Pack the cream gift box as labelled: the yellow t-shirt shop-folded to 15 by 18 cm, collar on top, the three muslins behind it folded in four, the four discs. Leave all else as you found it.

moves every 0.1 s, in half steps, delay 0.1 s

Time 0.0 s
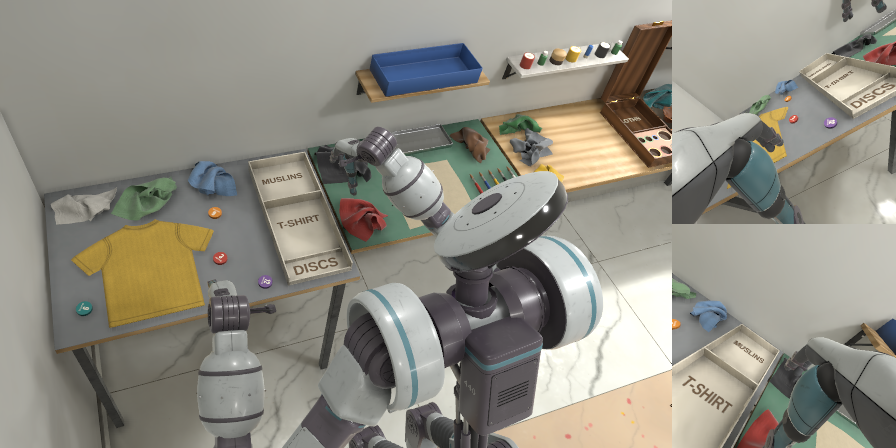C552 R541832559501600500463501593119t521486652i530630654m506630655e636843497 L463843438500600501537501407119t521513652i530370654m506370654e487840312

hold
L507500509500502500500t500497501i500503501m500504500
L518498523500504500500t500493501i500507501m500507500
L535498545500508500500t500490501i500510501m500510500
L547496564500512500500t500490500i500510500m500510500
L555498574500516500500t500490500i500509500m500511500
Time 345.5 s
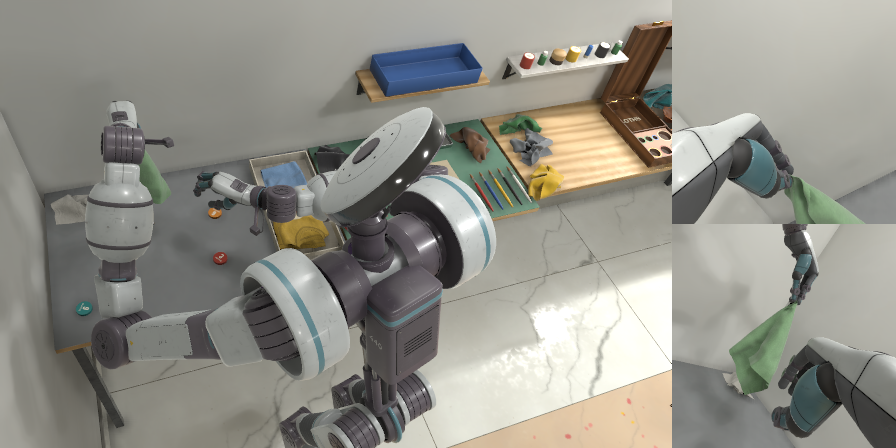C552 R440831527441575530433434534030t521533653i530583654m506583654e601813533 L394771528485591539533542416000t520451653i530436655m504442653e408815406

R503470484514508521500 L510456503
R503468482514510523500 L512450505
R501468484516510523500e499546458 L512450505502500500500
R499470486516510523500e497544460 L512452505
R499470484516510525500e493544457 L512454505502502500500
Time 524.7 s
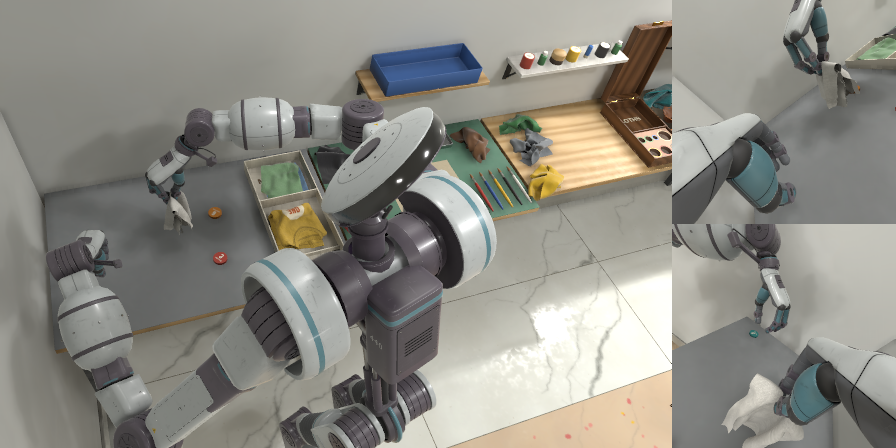C552 R412836529500600499409500458000t522544654i529563655m505558653e546770549 L372847477498600508520509402030t521467653i530417655m506417654e428834355

hold
hold
L500500500
hold
hold
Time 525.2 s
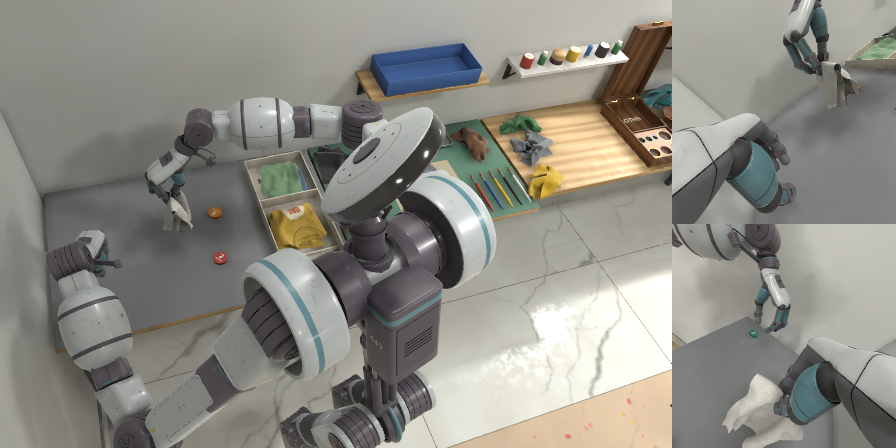C552 R412836529500600499409500458000t522544654i529563655m505558653e546770549 L372847477498600508520509402030t521467653i530417655m506417654e428834355

hold
hold
hold
hold
hold
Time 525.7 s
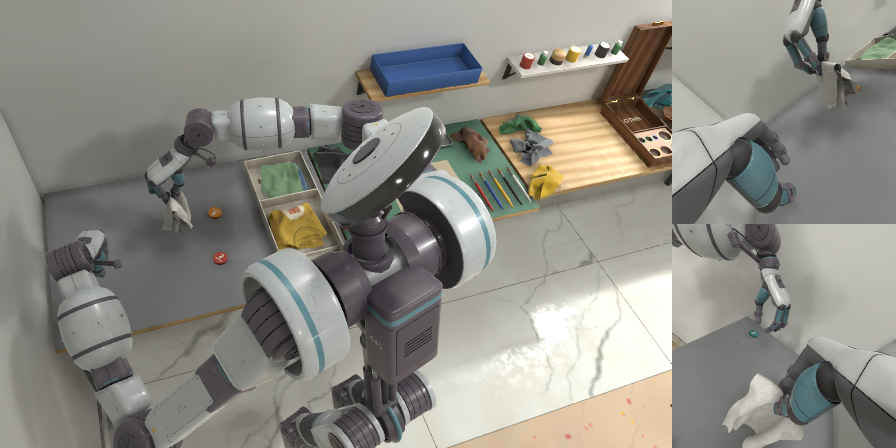C552 R412836529500600499409500458000t522544654i529563655m505558653e546770549 L372847477498600508520509402030t521467653i530417655m506417654e428834355

hold
hold
hold
R507500511
R516498523500502500500e515492509
R527496540
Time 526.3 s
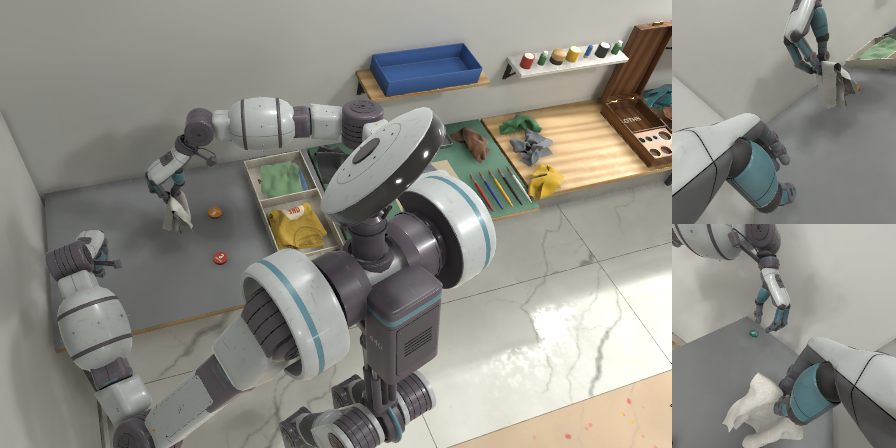C552 R414836532500600499409500459000t522544654i529563655m505558653e547770550 L372847477498600508520509402030t521467653i530417655m506417654e428834355

R534494551500502500500
R538496557500502500500
R538496555500502500500
R540498555e537494511
R540500555500502498500
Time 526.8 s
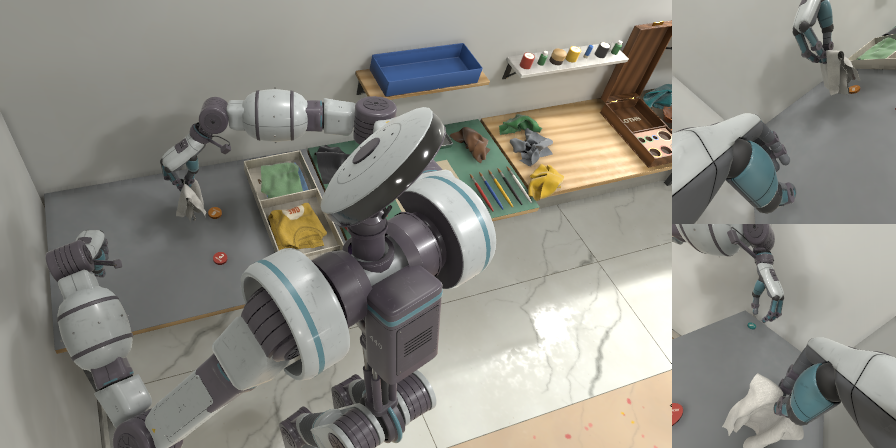C552 R423835544500600499408500460000t522544654i529563655m505558653e557769553 L372847477498600508520509402030t521467653i530417655m506417654e428834355

R540500555500504498500
R538502553
R540502557500502500500
R538504559500502500500e534498506
R540508559500504500500e532498506
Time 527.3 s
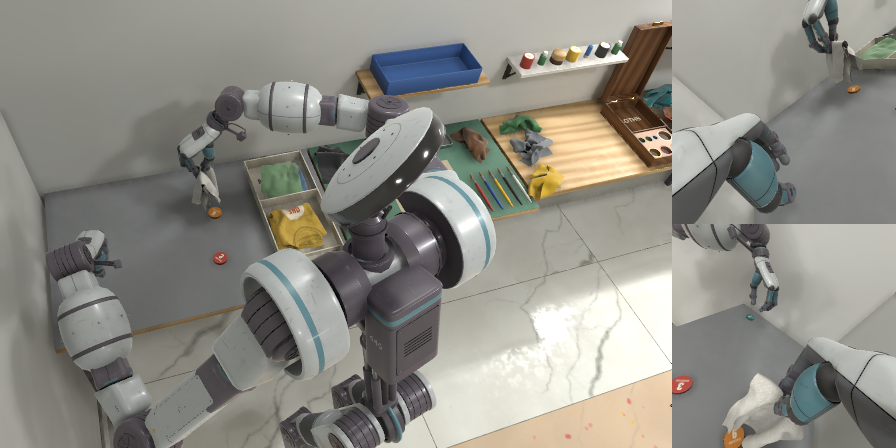C552 R434835559500600499407500462000t522544654i529563655m505558653e565769555 L372847477498600508520509402030t521467653i530417655m506417654e428834355

R538508559e530500504
R540510557e530504502
R542514551502502498500e530504502
R543518541e532506502
R544522535500504500500e536508501
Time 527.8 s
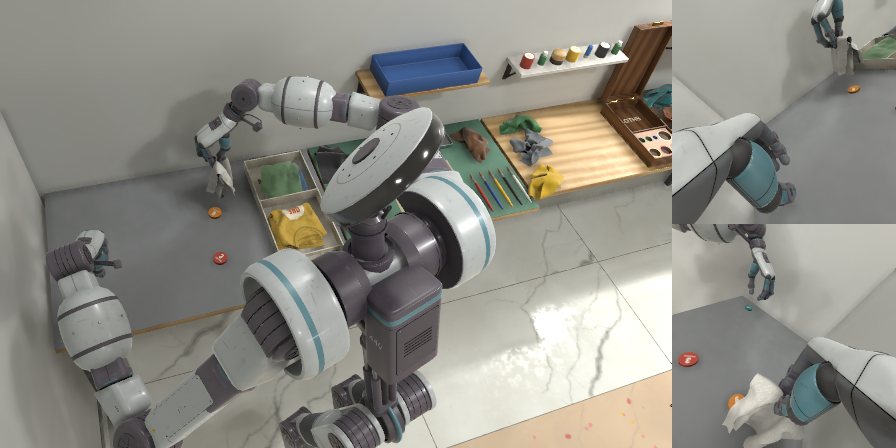C552 R443838571501600500407500464000t522544654i529563655m505558653e573770556 L372847477498600508520509402030t521467653i530417655m506417654e428835355

R544534527500502500500e534514498
R544544523e532518496
R547546521e534520497
R549540522e536516497
R555530522e542512497
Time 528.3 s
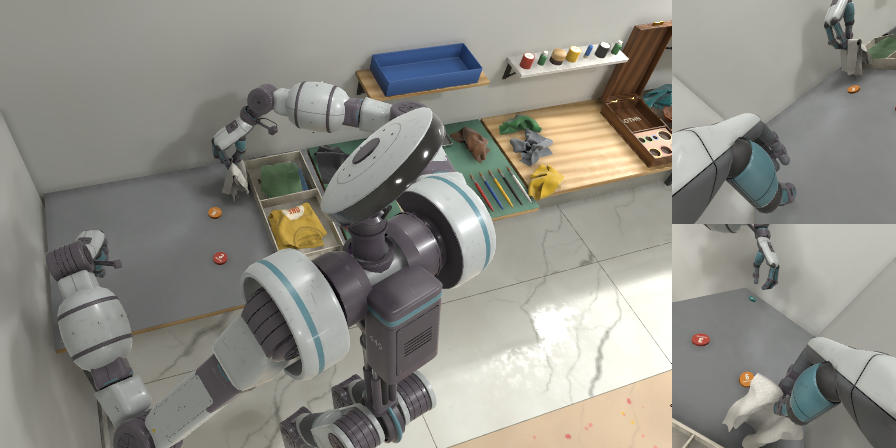C552 R455848577500600500406500465000t522544654i529563655m505558653e582774555 L372847477498600508520509402030t521467653i530417655m506417654e428835355

R555522522e542506497
R551514520e538504499
R537508515e528502498
R522502508e516500499
R506500502e506498500
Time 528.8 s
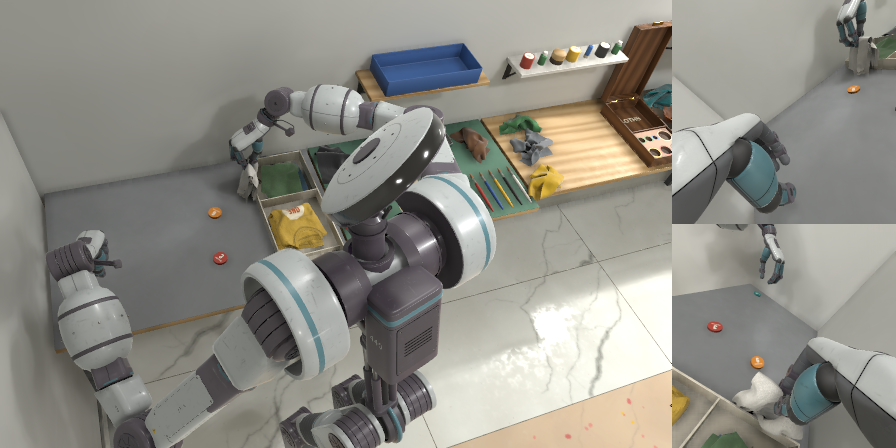C552 R465851581500600500406500465000t522544654i529563655m505558653e590775554 L372847477498600508520509402030t521467653i530417655m506417654e428834355

hold
hold
hold
hold
hold
R500502500
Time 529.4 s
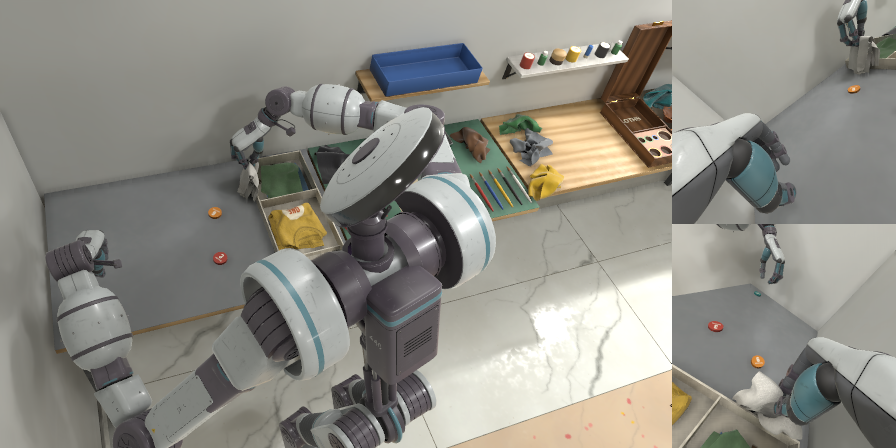C552 R465851581500600500406500465000t522544654i529563655m505558653e590775555 L372847477498600508520509402030t521467653i530417655m506417654e428835355

hold
hold
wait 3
R506502496500498500500
R513504493500494500500
R521506487500490500500
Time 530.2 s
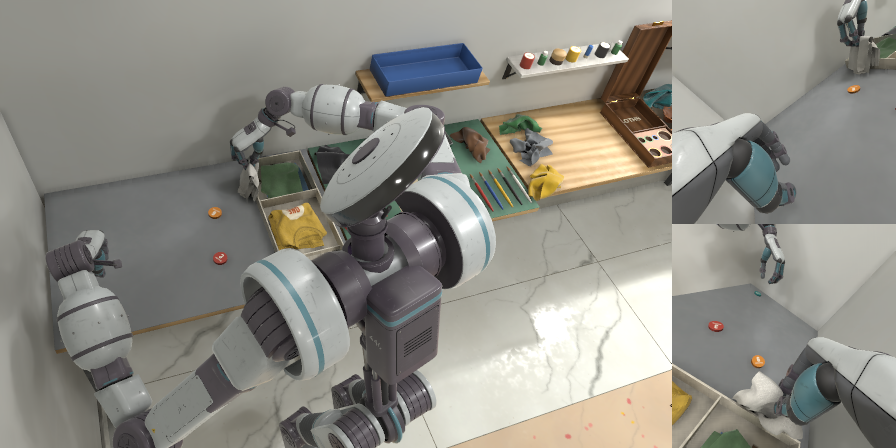C552 R466852581501600500407500463000t522544654i529563655m505558653e591776554 L372847477498600508520509402030t521467653i530417655m506417654e428835355

R525506486500488500500
R527510484500488502500
R527512484498488502500
R521512486498490502500
R515508491498492502500
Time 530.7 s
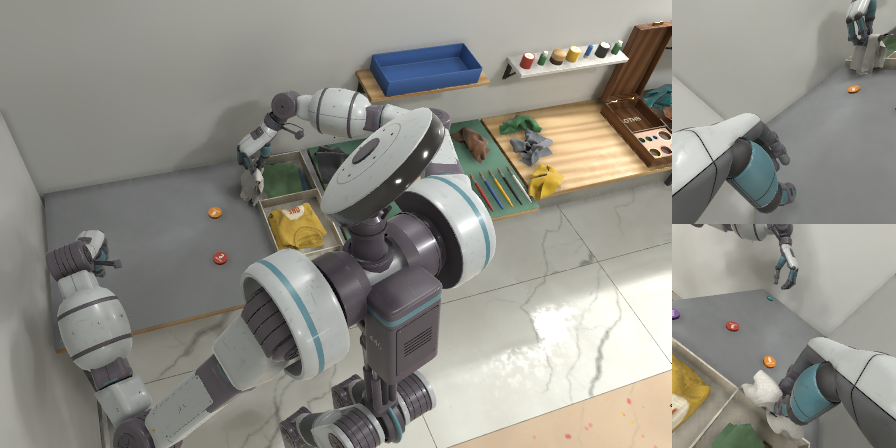C552 R472854577499600499411499455000t522545654i529563655m505558653e596778553 L372847477498600508520509402030t521467653i530417655m506417654e428835355

R508504495
hold
hold
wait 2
R501502514500502500500
R504506526498504502500
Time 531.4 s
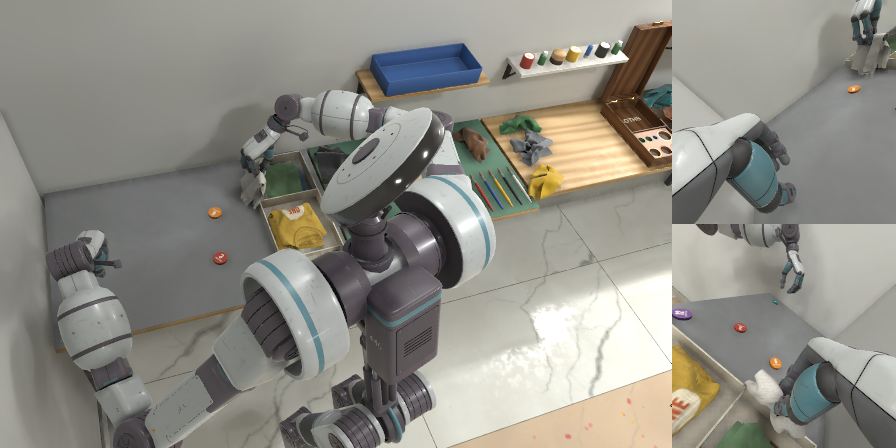C552 R474854577499600499412498453000t522545654i529563655m505558653e597778553 L372847477498600508520509402030t521467653i530417655m506417654e428835355

R513510539498508504500e506502498
R521514544498512506500e514504495
R533516541497512508500e527508492
R540518531495508510500e535516489
R548524524497506510500e543518487
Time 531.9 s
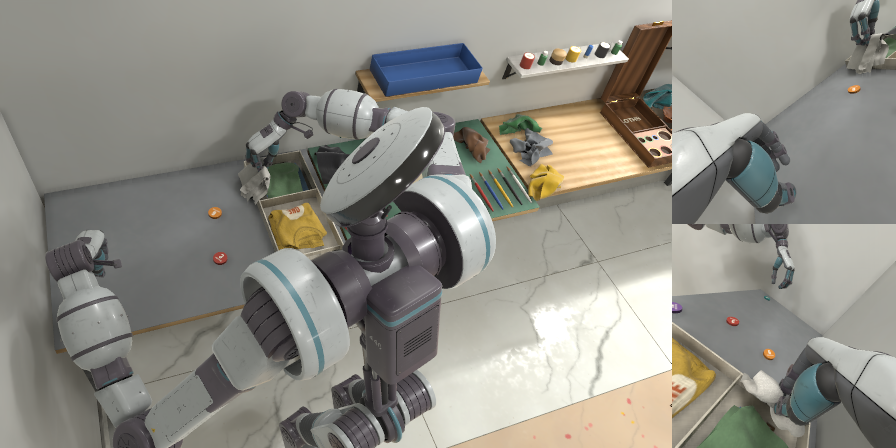C552 R478857585494600497409493459000t522544654i529563655m505558653e601780552 L372847477498600509520509402030t521467653i530417655m506417654e428834355

R550524524497506510500e545518487
R550522524495506512500e543516485
R553526522495504512500
R553526522495504512500
R551524520497504510500
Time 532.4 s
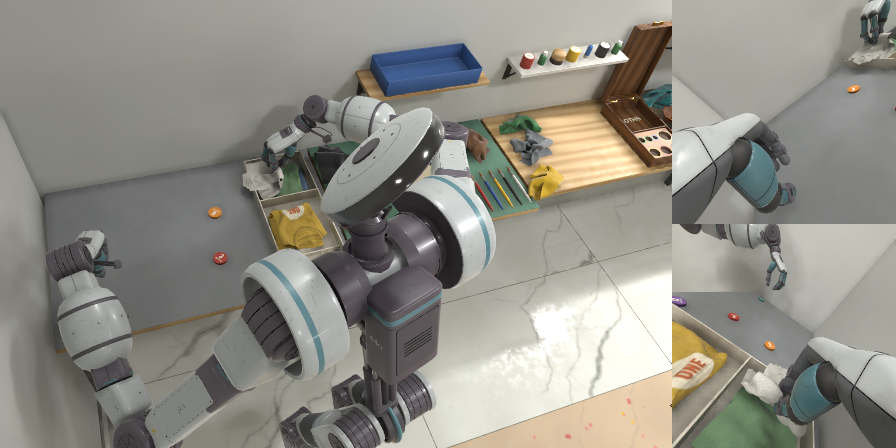C552 R490863591484599494408483464000t522544654i529563655m505558653e611785548 L372847477498600508520509402030t521467653i530417655m506417654e428834355

R551526520495502510500
R547524519497502510500
R541522517498500506500
R529516512498500504500
R514506505
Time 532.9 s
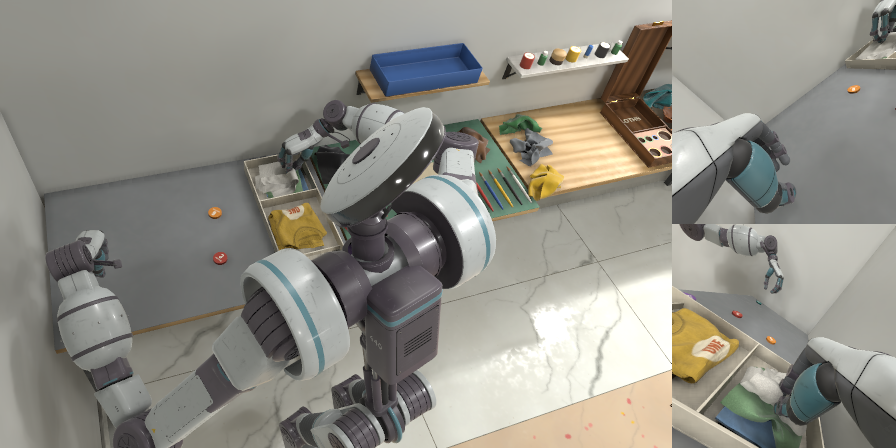C552 R501869595477597491409475466000t522544654i529563655m505558653e617790544 L372847477498600508520509402030t521467653i530417655m506417654e428834355

hold
R500500500
hold
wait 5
R502498500
Rt502527489i500485493m501498497
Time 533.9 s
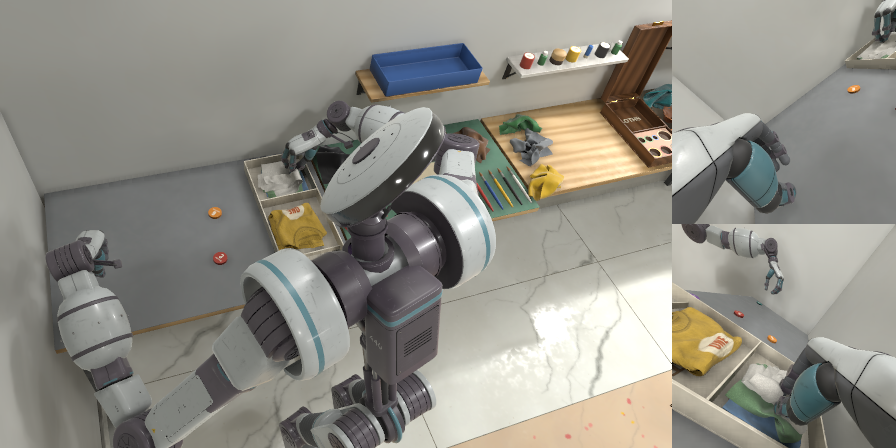C552 R503869596476597490410474466000t522544654i529563655m505558653e617790544 L372847477498600508520509402030t521467653i530417655m506417654e428834355

Rt501508496i501502498m500511500
R502498500t499493499i500513500m500521502
Rt499489500i499514499m500519501
R502498502t499487501i500515500m500512501
R502498502t500494500i500507500m500504500
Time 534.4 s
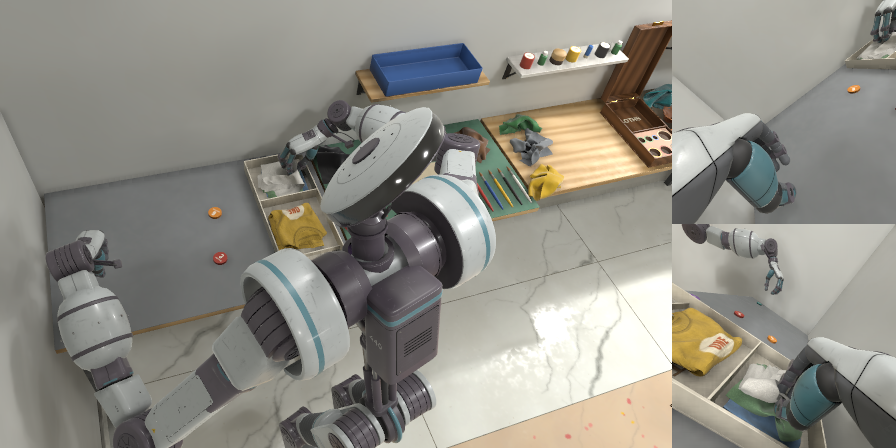C552 R503869596476597490410474466018t521538653i529576654m506579654e617789544 L372847477498600508520509402030t521467653i530417655m506417654e428834355

Rt500499500
hold
hold
R502488500e506488504
R502476500e512482505
R504462502e516476505
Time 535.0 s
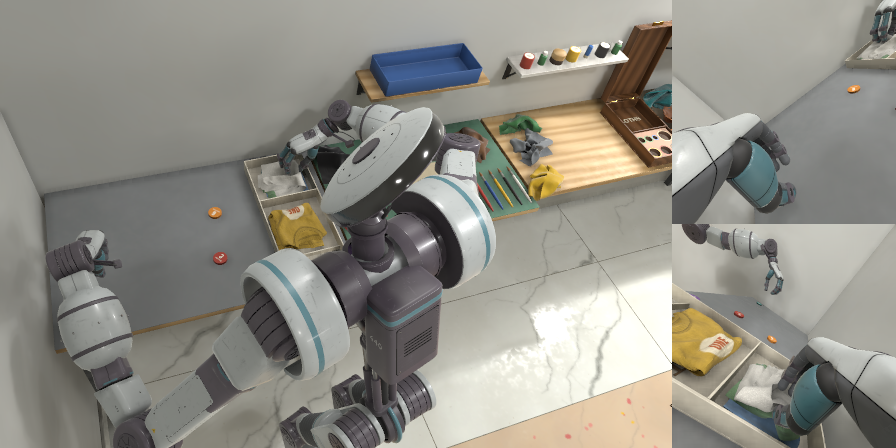C552 R504867596476597490410474466025t521535653i530581654m506581654e619787545 L372847477498600508520508402030t521467653i530417655m506417654e428835355

R506456500500502500500
R510452501502508496500
R512456497503514492500
R519458493503516492500
R523462490503516492500
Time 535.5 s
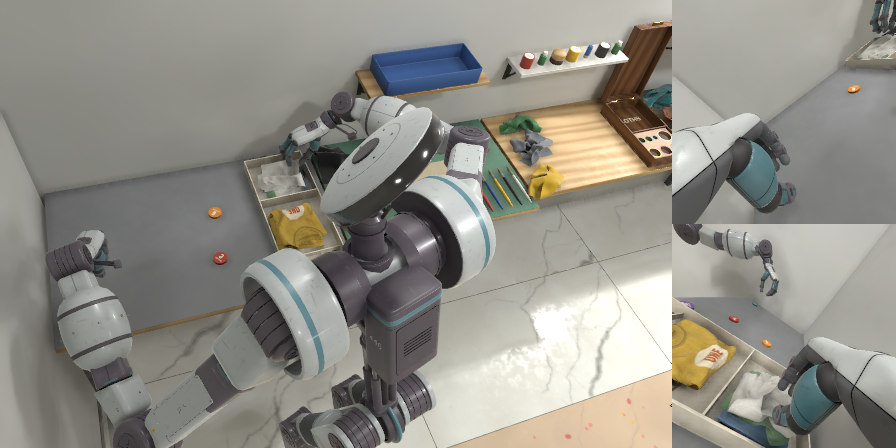C552 R506856596479598493407478472025t521535653i530580654m506581654e626780545 L372847477498600508520509402030t521467653i530417655m506417654e428834355

R523472488500514494500
R517480491500510496500
R510490495500506498500
R502498498500502498500
hold
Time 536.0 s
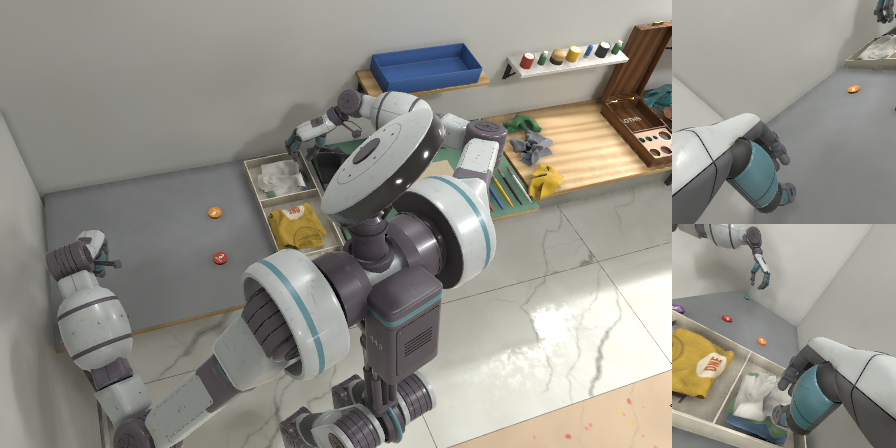C552 R510851594483598496404482481025t521535653i530580654m506581654e633776544 L372847477498600508520509402030t521467653i530417655m506417654e428835355

hold
hold
R506494498500502500500 L513496513t500504500i500497500m500496500
R512488497500506498500 L528492526500502500500t500505500i500495500m500495500
R518480495500510496500 L547486546i500496500e507512535
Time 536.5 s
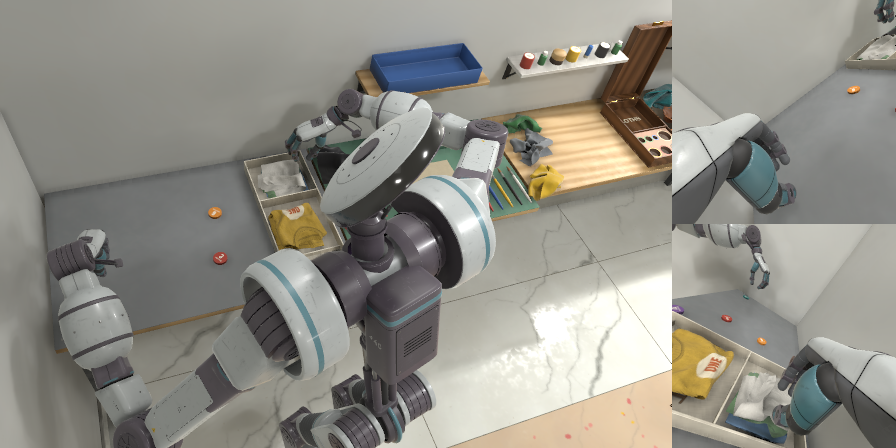C552 R511850594484599497403483482025t521535653i530580654m506581654e634775543 L375847479499600508519509402036t521470653i530414655m505414654e428835356

R523476494500512496500 L558482556500502502500e509514545
R523472492500512496500 L567484565500504500500e510516551
R523472492500512496500 L569486565e508514553
R521472493500512496500 L567486565500504500500e510514555
R521476493500514496500 L565486565
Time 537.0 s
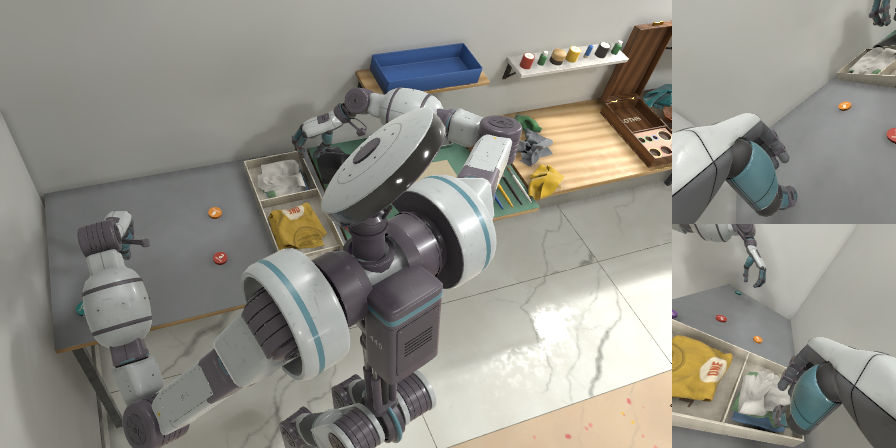C552 R517843592488599499401488493025t521535653i530580654m506581654e642768541 L392842496498600508517508402040t521472653i530412655m505412654e431839369

R521478493498514496500 L565488565
R521478493500512496500 L565490567500502500500
R519480493500512496500 L567492567500504500500
R517484493500512496500 L565494565
R515486493498514496500 L565496565502504500500
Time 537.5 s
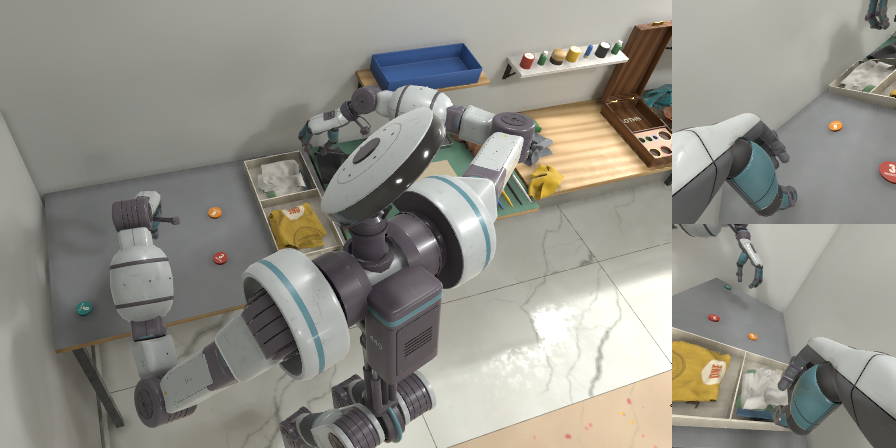C552 R522839590491600500400491504025t521535653i530580654m506581654e648763539 L407840511498600508515508401040t521472653i530412655m505412654e434841384

R514486495500512496500 L565496565e526512562
R512488495500510496500e514480495 L565498567500504500500e527510564
R510492497500508498500 L567500567
R510494497500508498500 L565500569500502500500
R510496497500506498500 L567504569502504500500
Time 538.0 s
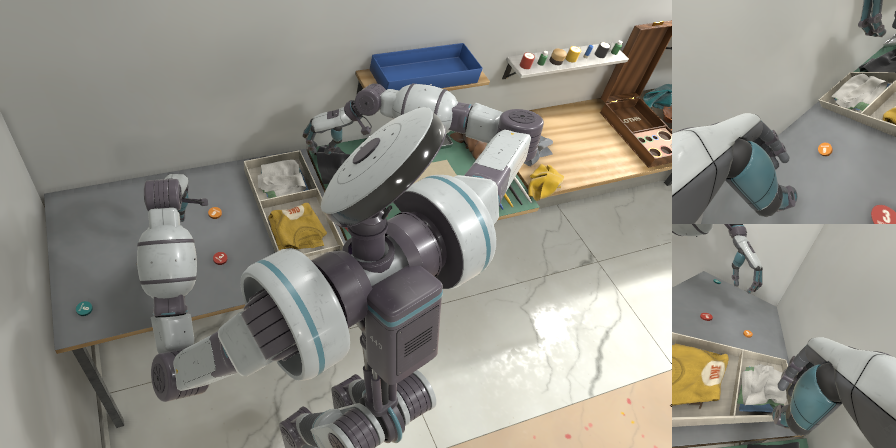C552 R525836589494600501401494513025t521535653i530580654m506581654e651759538 L424840528498600508512508401040t521472653i530412655m505412654e440843400

R508494497500506498500 L567504569
R508494499498506500500 L567506569
R506496496498506500500 L567506569500502500500
R506498498500506500500 L567508571e502486552
R506496498500506498500 L567508571502504500500e491480547
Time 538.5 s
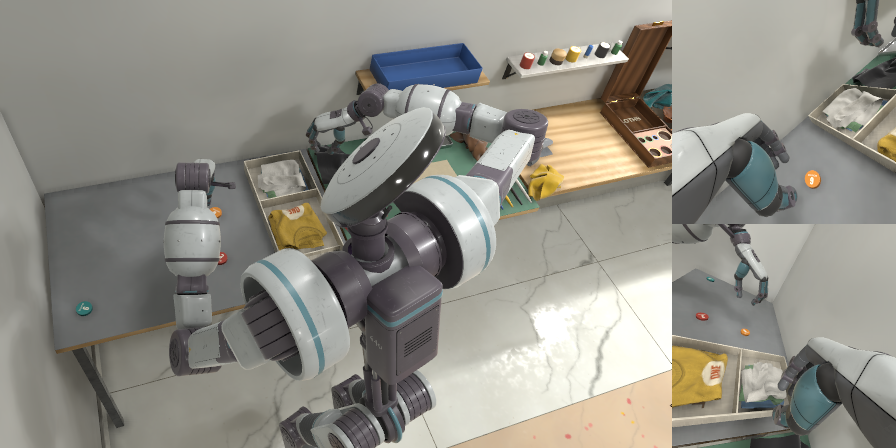C552 R527835588495600500402495518025t521535653i530580654m506581654e653758536 L441841545499600508510508401040t521472653i530412655m505412654e446842415

R508496499500506498500 L563510569e477472544
R506496496500506498500 L565512567502504498500e473468544
R508498497500506498500 L561512565e472462548
R508496497 L561514565e476462550
R510496497500506500500 L561516565502502500500e474458552
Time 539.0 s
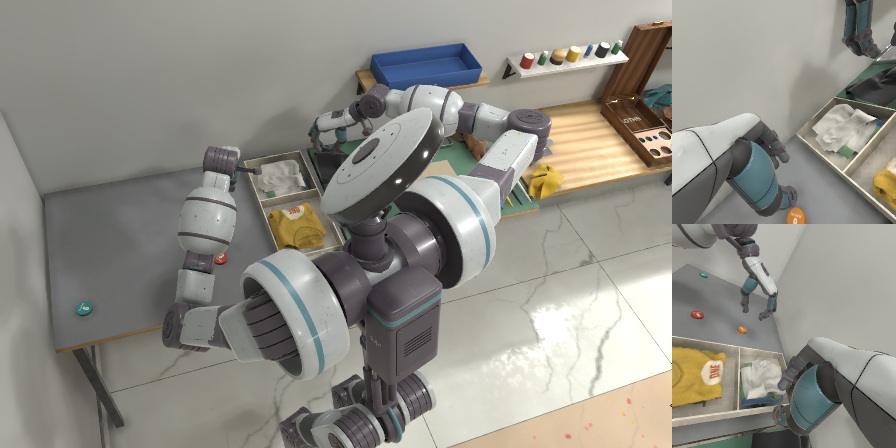C552 R529834588496600501403496523025t521535653i530580654m506581654e655757535 L457844562499600508508508401040t521472653i530412655m505412654e440834427

R512496497500506500500 L560518563e482460553
R512494497498508498500 L556518560502504498500e508474551
R516490495498510498500 L556526558e533490549
R521490491498512498500 L554540554
R525488492500514496500 L552554552500500500500
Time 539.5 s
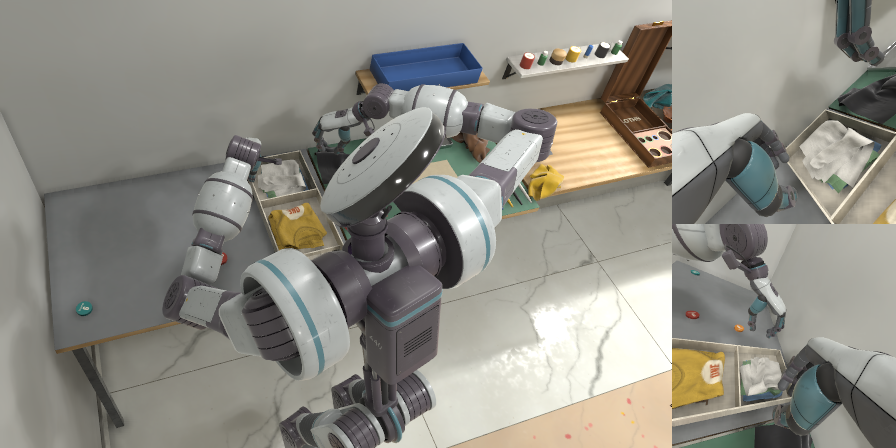C552 R533832587498600500405498531025t521535653i530580654m506581654e659755533 L471851577500600508506508401040t521472653i530412655m505412654e443828440

R527486490500516496500 L548560550
R525488492498514496500 L541556541
R519490493498508498500 L530544528
L513524515
R502498498500502500500 L504510504
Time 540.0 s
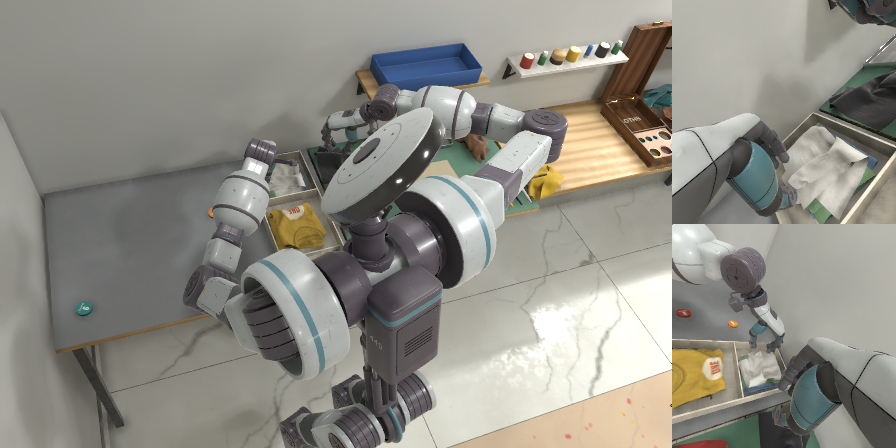C552 R538830585500600500408500539025t521535653i530580654m506581654e663752530 L481862587499600508506508400040t521472653i530412655m505412654e453829447

hold
hold
hold
L500506500
L502514502498500500500
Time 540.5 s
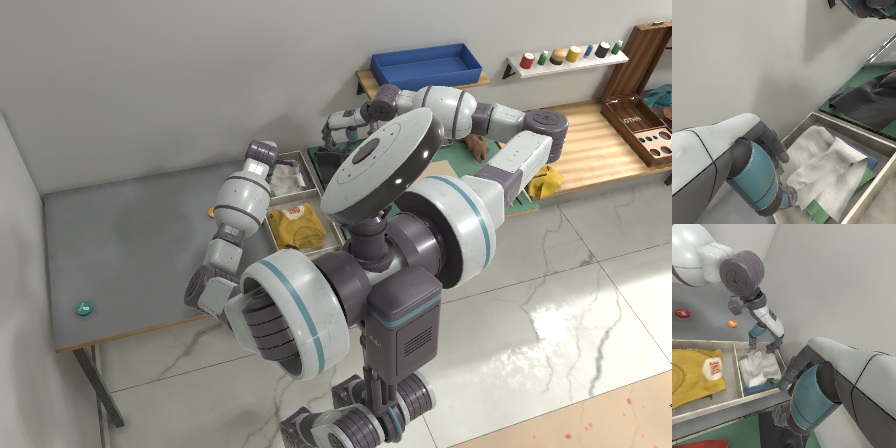C552 R538830585500600500408500540025t521535653i530580654m506581654e663752530 L480863587499600508506508401040t521472653i530412655m505412654e453829446

L502524502
L504528504496500500500
L504534504494500500500
L504532504
L502526504496500500500
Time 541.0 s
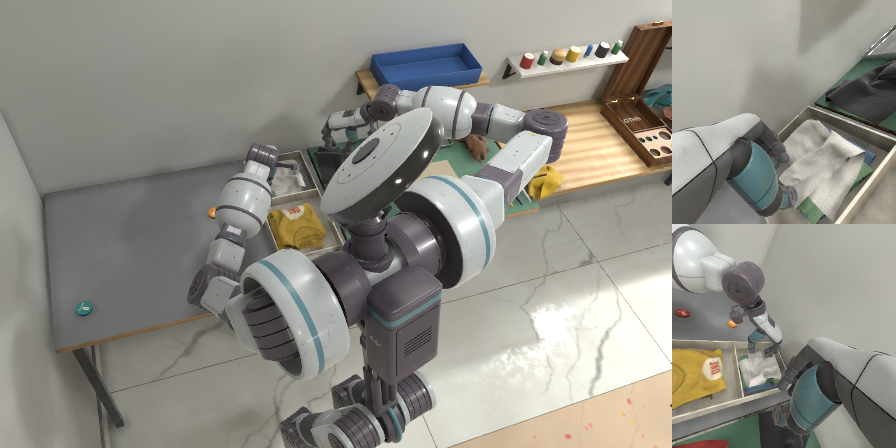C552 R538830585500600500408500540025t521535653i530580654m506581654e663752530 L481870587500600505506505400040t521472653i530412655m505412654e455829448

L502520502
L502510502
hold
R500500500
hold
